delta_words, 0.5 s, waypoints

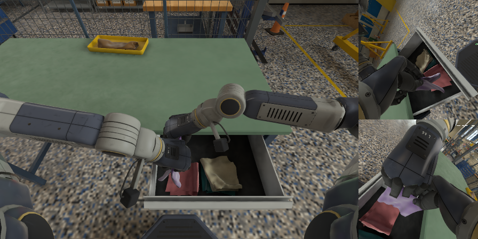R -14 464 251, -12 99 -1, -99 -12 0, 0, tips 15 37 125, 21 53 126, 4 50 126, -12 47 121, -27 49 109. L -14 463 179, -8 98 19, -100 -9 0, 0, tips 14 -37 125, 21 -52 125, 5 -52 126, -12 -47 122, -28 -49 109. Base. Head 0 52. Camera 1368, 0 79 61, 100 0 0

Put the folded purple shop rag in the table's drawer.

R left 22 down 57 near 2 tipleft 12t501515495i499492497m500496498r500500500 L left 21 down 57 near 1 tipleft 12 close 1t502487496i499506498m500503498r500500500l500500500 B500500500
